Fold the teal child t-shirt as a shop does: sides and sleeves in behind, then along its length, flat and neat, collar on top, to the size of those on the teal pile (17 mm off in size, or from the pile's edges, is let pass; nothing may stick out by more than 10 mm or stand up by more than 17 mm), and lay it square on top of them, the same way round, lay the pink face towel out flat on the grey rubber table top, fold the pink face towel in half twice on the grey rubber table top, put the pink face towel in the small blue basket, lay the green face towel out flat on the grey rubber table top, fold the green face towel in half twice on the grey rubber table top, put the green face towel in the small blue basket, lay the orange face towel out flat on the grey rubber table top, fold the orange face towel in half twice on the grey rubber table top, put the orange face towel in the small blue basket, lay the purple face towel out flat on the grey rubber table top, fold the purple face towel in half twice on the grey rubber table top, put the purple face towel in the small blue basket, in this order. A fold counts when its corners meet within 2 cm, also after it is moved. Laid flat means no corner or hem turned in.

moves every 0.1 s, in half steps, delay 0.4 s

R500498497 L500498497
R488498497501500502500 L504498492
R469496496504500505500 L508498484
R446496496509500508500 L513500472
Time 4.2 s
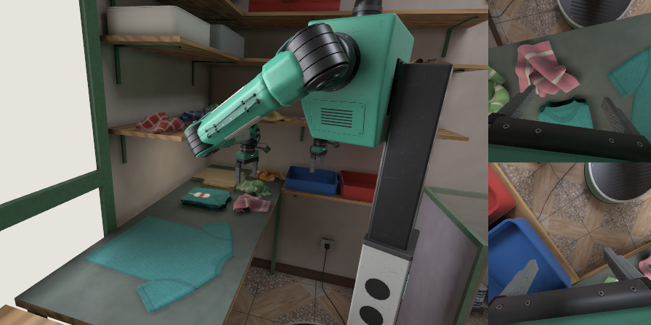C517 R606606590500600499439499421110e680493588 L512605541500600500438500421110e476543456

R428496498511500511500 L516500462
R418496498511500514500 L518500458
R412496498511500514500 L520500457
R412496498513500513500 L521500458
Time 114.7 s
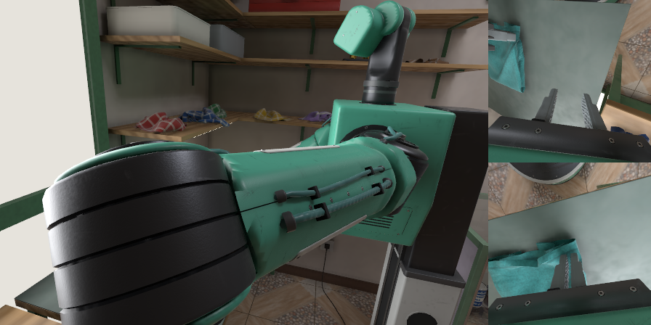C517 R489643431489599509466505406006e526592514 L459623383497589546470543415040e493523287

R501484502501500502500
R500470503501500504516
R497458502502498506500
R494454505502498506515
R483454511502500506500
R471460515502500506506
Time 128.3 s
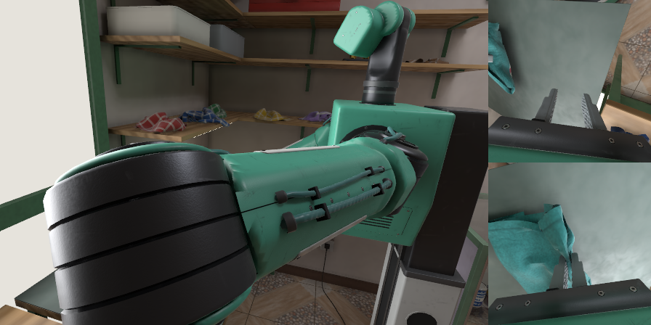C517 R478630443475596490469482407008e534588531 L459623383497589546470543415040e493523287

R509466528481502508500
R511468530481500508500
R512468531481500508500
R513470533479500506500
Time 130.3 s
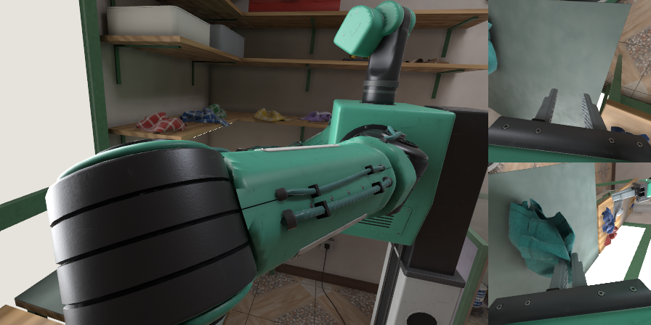C517 R486606471457565438479426437007e580578566 L459623383497589546470543415040e493523287

hold
hold
hold
hold
hold
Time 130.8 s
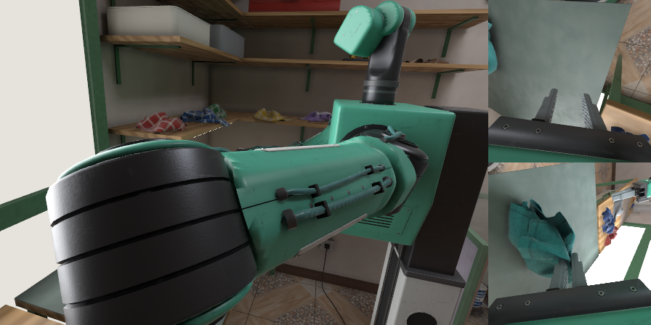C517 R486606470457565438479426437007e580578566 L459623383497589546470543415040e493523287

hold
R504506505498502501500
R506516511498504504500e516496505
R508522519496506505500
R508526527495506506500
R509524531
R511520534497500502500
R513518536497500502500
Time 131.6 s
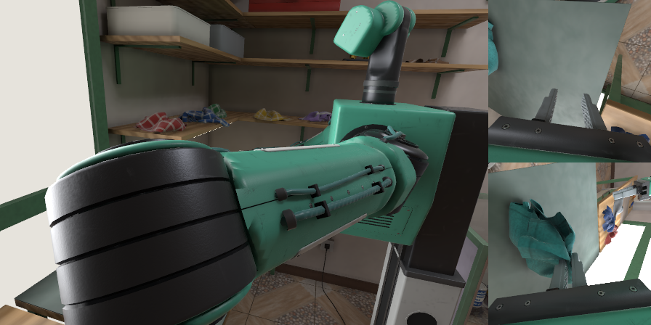C517 R487608472455564438479425438007e582578566 L459623383497589546470543415040e493523287

R512518539497500502500
R512518539
R513520536497500500500
R511520534
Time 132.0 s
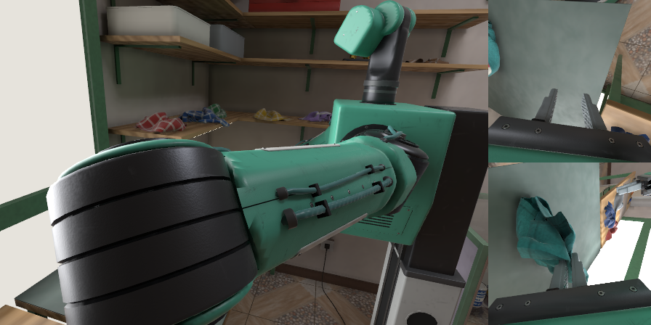C517 R488613479452561437480422440007e589576568 L459623383497589546470543415040e493523288

R513524533500498500500
R512526531
R512526531
R512526531499500498500
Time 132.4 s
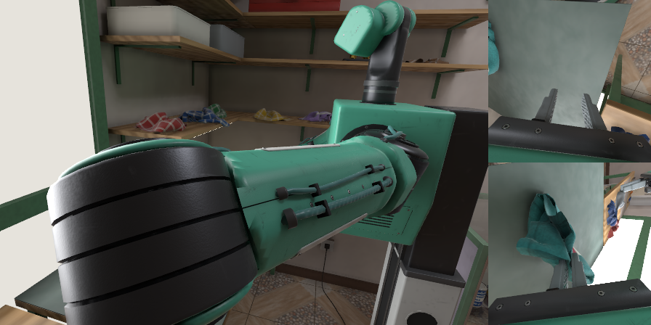C517 R491618487451559436480421442007e596573570 L460623383497589546470543415040e493523288

R512526531500498497500
R511528530503498498500
R511530530505498496500
R512530529505498496500
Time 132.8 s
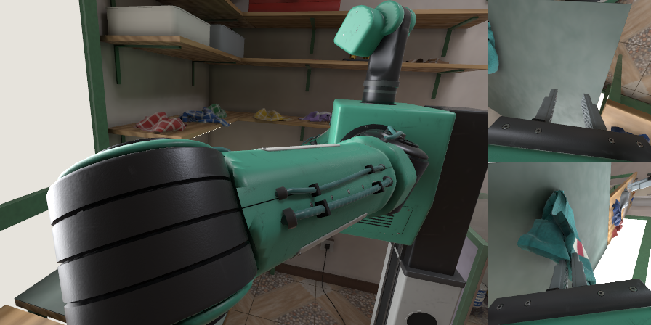C517 R492623493452559435481421442007e600571571 L459623383497589546470543415040e493523288

R511532527506498495500
R509532528508498497500
R508532527508498497500
R509526521508498497500
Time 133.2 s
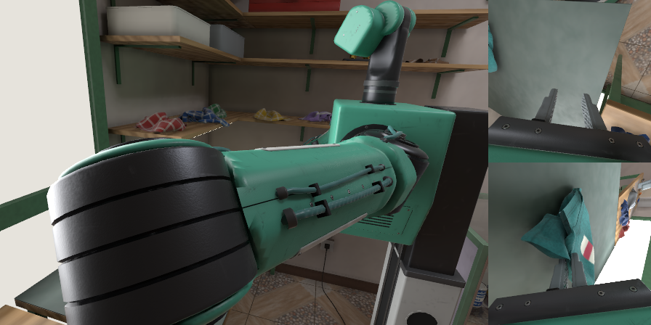C517 R495631501455562436479423440007e603571571 L459623383497589546470543415040e493523288

R507516512506500498500
R503508508
hold
R502498499
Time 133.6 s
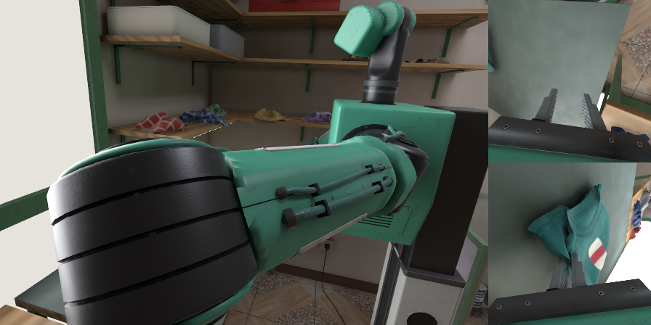C517 R496638507458567439478427436007e603572570 L460623383497589545470543415040e493523288

hold
hold
hold
hold
hold
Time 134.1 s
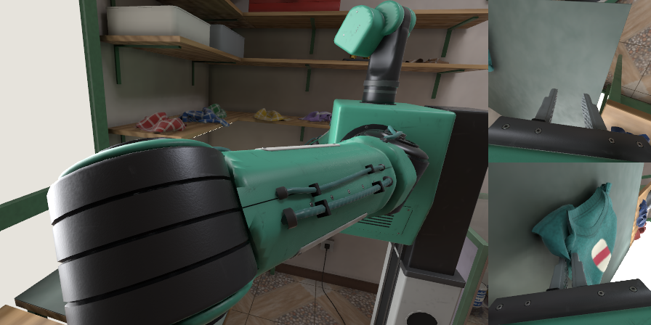C517 R497640508458568440478428434007e604572570 L460623383497589545470543415040e493523288

L510500523500504500500e485508514
L520502548500508500500e472518527
L527506573500512500500e459530542
L532506589500516500500e454542548
L535506597500516500500
L535506597500516500503
L535504597500516500500
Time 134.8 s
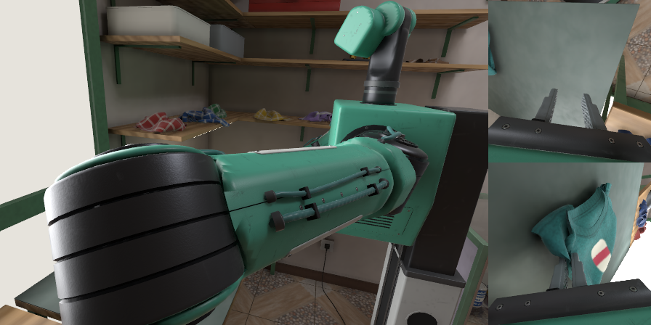C517 R497640508458568440478428434007e604572571 L461623388499589545467543416040e490525290

L537506596500516500500
L534506595503516500500e454510594
L534504595503518500500e459508598
L535504594500518500500e466514600
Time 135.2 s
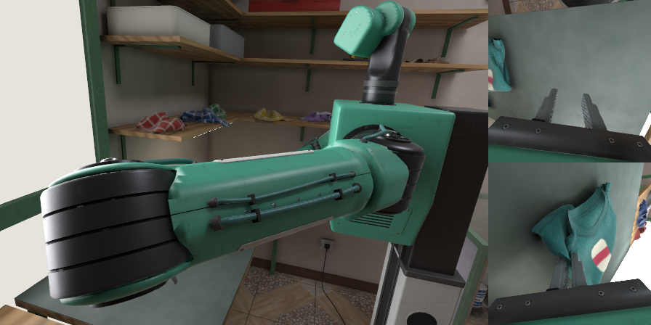C517 R497640508458568440478428434007e604572571 L468625409504589545457542420043e479531304

L536506591500516500500e472514598
L525504572501512502500
L520502548501508502500
L512498521
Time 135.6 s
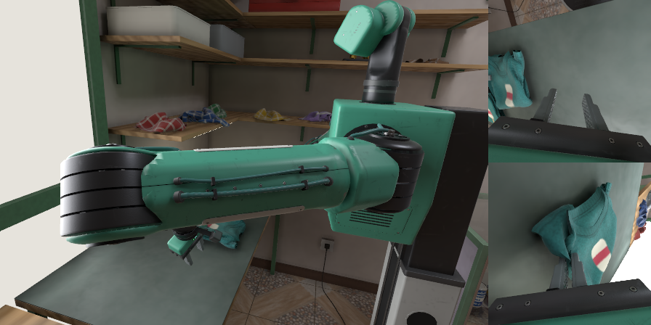C517 R497640508458568440478428434007e604572570 L475626430510589544447542426043e469533325

hold
L500498497502500499500
hold
L500500497500500500500
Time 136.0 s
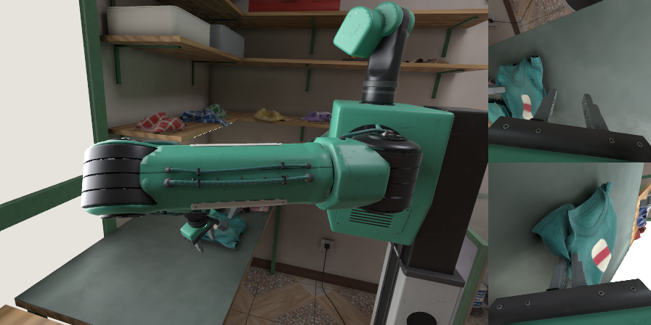C517 R497640509458568440478428434007e604572571 L481628446514590542440542432043e465536342

hold
hold
L502498496
L501498494
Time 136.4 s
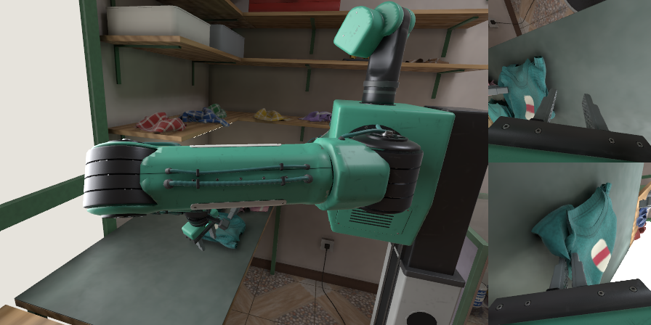C517 R497640508458568440478428434007e604572571 L481628447515589543440543432043e465536342

hold
hold
hold
hold
hold
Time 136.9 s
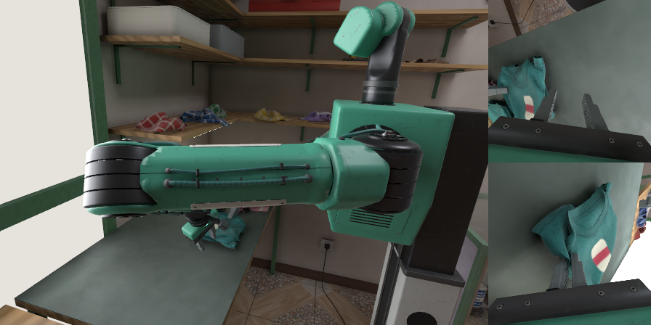C517 R497640508458568440478428434007e604572571 L481628447515589543440542432043e465536342

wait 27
R502496503506500498509
R505494509514500495528
R508490519519500495500
R512488529521498494516e496472511
R514482537521498494500
R515478539519498492500
